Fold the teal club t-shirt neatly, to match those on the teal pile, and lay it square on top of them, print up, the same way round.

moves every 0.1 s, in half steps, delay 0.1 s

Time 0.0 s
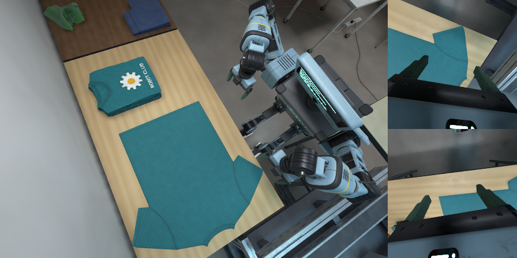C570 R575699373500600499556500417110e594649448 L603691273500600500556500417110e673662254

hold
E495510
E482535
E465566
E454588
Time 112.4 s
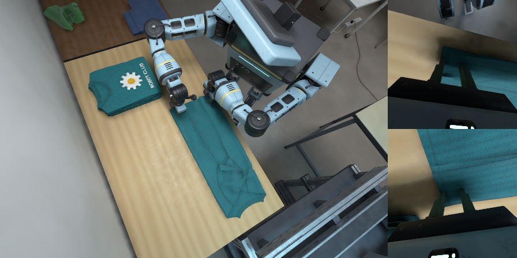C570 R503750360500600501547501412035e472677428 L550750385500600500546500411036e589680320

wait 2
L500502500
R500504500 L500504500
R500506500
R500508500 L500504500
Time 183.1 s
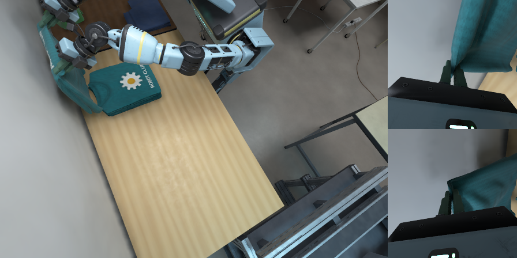C570 R368655398423551461545586523007e447645485 L393655348423551461545586522008e511644367

R486510492 L487510490497500505500
R488514493498500503500 L490514494497500505500
R492516493 L492516493
R496526495e498506499 L496526495
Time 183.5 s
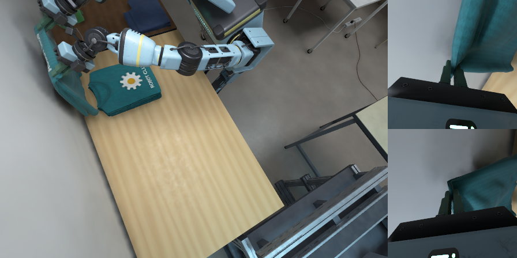C570 R365657396421547460542588521007e447647483 L391657346422547460542588521008e509646368

R497534498 L497534498
R498534499 L497534498
R500532500 L498530499
R505522503 L504524500501500498500
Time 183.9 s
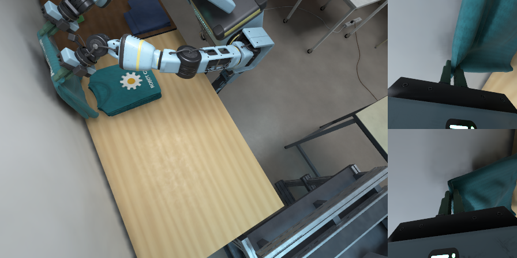C570 R364663395421547460542588521007e446650483 L390663346422547459542588521008e509649367

R510514506501500498500 L513514505e510492483
R521506512502500497500 L523506513502500497500
R530506517504500493500 L530504517503500495500
R533506518504500493500 L533508518504500493500
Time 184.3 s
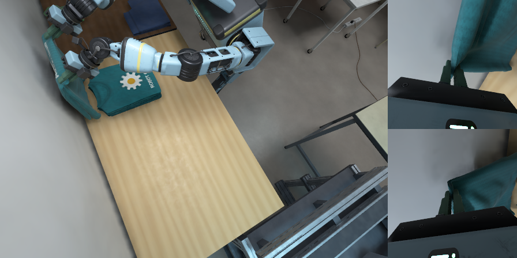C570 R366667396422548460543587522007e445650486 L392667347422549460544587521008e511649363

R536504518504500493500 L534506517506500494500
R533504518504500493500 L532504516504500493500
R530506517504500493500 L530506517504500493500
R528506516504500493500 L527506517505500491500
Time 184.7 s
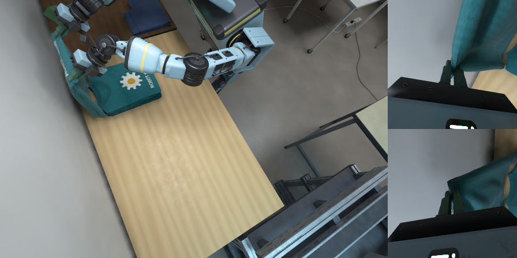C570 R374668400425554462548584524007e443649493 L399668350425554461548584524008e516647357

R526506515504500493500 L526506515505500491500e515486490
R529504514505500491500e499488513 L528504516504500493500
R530504517505500491500e500484516 L529504514504500493500
R528502516504500493500 L529504514504500493500
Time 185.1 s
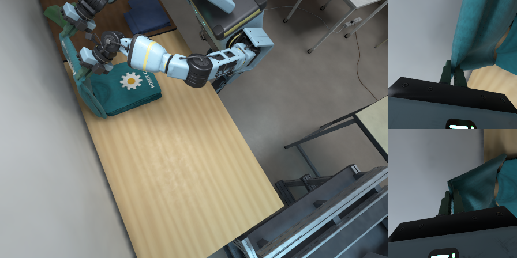C570 R380670404428559464553581527007e442647497 L405670354428559463553581526008e519644355

R528508516504500493500 L528506516504500493500
R526508515504500493500 L525506516504500493500
R526506515504500493500 L526506515504498493500
R527508513504500493500 L526510515504500493500
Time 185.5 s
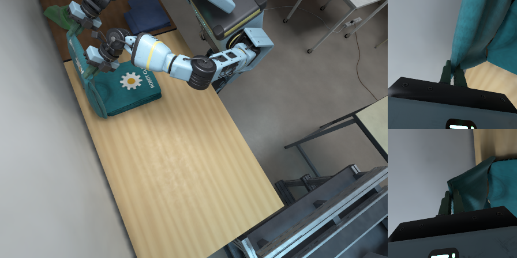C570 R386671407431563465557577529007e442646501 L411671357431564465557577528008e522643352

R527510513503500495500 L527512513503500495500
R524512514503500495500 L525512512503500495500
R524514514503500495500 L524512514503500495500e508494493
R524516514503500495500 L523514513503500495500e511494492
